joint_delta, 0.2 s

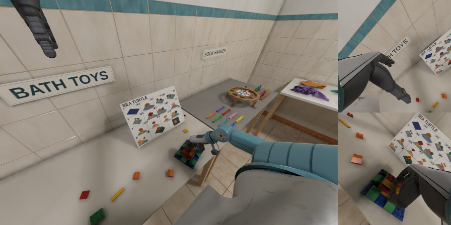R joints -36 49 21 117 63 -47 -9, 313 -398 60, -2 11 -99, 97 24 0, 4, tips 18 33 106, 18 59 108, 6 44 63. L joints 122 -5 -57 62 64 -114 59, 472 -32 598, 0 0 -100, -100 0 0, 96, tips 15 12 123, 21 -106 124, 4 -106 125. Torso joints 385. Base. Camera 111 -55 634, 61 -50 -62, -63 -77 0

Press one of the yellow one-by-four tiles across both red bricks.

R501501500499501500499496t500505498i501495498m500500500
